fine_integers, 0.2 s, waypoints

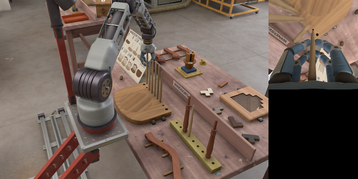R 667 447 224, 2 3 -100, -76 65 0, 8, tips 18 -12 146, 18 11 146, -18 5 146, -18 -5 146. Base. Camera -4 -823 1012, 34 75 -57, 91 -42 -2
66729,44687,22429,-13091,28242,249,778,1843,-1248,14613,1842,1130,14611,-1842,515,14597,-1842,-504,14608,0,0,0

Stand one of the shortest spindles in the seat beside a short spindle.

66729,44686,20829,-13091,28244,248,0,1843,314,13839,1842,-979,13540,-1842,-1765,13312,-1842,1780,13321,0,-11,0
